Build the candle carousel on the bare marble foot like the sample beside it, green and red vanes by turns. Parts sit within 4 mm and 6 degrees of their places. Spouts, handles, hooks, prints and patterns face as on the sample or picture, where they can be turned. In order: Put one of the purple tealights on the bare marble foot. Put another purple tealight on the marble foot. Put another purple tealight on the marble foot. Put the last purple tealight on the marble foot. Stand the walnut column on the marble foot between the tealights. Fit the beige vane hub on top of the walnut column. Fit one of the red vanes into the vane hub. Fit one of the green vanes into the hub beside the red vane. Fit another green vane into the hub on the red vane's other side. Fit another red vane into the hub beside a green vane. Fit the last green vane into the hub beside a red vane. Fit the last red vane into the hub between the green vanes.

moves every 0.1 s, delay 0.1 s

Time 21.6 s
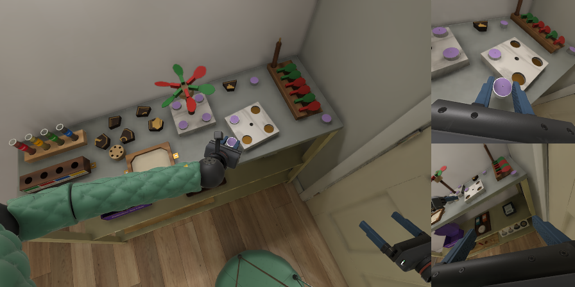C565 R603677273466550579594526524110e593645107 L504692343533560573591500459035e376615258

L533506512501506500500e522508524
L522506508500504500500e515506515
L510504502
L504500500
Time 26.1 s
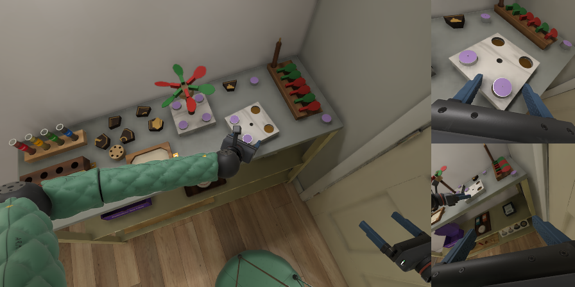C565 R602677273466550579594526524110e593645107 L517699349539561569587500451079e386620269

Re526497497
R501499499500500500460e524498498
R500502506500500500460e505508507 L501494499
R498506516501500500460e489520519 L500489499
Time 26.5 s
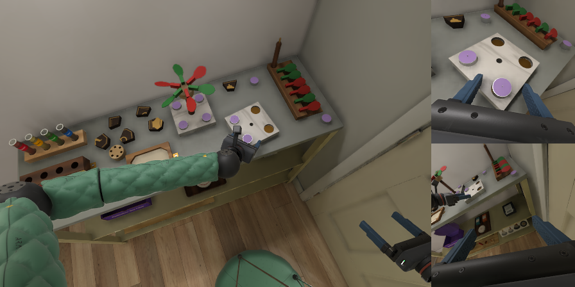C565 R603677273466550579594525524104e604643105 L517699348539561569587500451079e386620269

R495511532501500500462e484532535 L493486497500499500500
R493515545501500499500e486540547 L484488493
R492517556501501497500e484546558 L470487488500497500500
R493517560500501496500e482545563 L457486486500494500500
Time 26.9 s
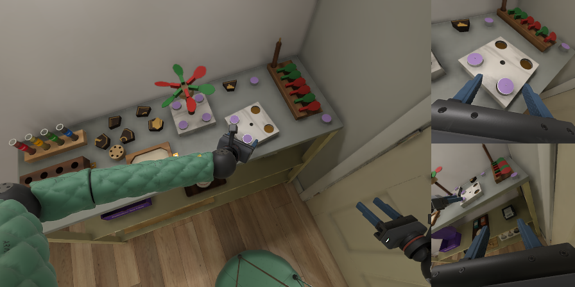C565 R600683288466550580594524524055e599654117 L512694347538561570588500452079e383617267

R492514562500501495500e490541565 L444486486499491500500
R492511562500502495500e494535565 L438487488499490501500
R493511563500502494500e499532565 L434491490499488501500
R493509563500501494500e500528566 L434492494499486501500
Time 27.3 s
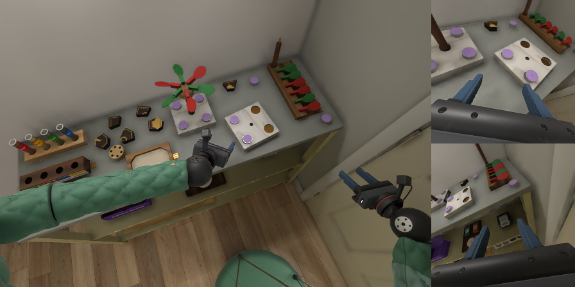C565 R595689315472551581596518523055e594670142 L488689341528562573593500464079e370608254

R494508562500501493500e498523565 L434495496499486501500
R494507562500502493500e498520565 L433496496499485500500
R496507561500502493500e499516564 L431497497499484500500
R499507559500502494500e486512564 L432498498499484500500
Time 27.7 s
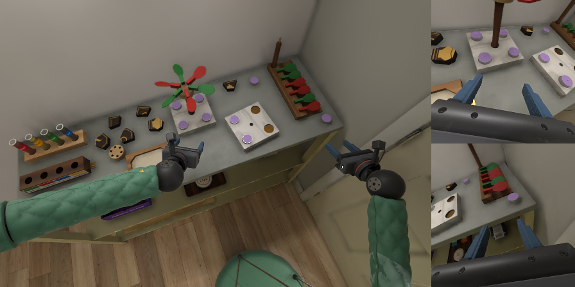C565 R592693341478554581597508521055e594680169 L460688339512563576599499485079e359598240

R503506554500501495500e471507561 L435499498498485501500
R506505551500501496500 L434500497498485501500
R510504539499501497500e483502546 L437501497499485500500
R512503525e491500533 L440503496499485500500
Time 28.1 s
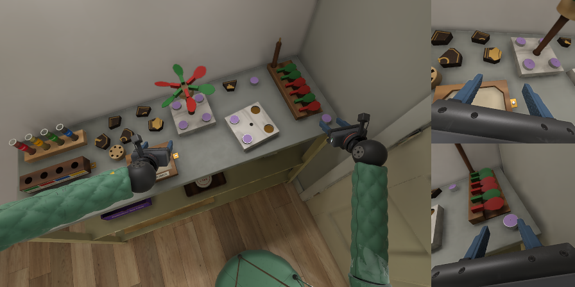C565 R592696364483555582598501519055e587684193 L432688338496565575600500506079e352588229

R510501512500500499500 L441504496499485500500
R505499503 L443505496499486500500
R502499499 L445508496499486501500
L448511495499487500500
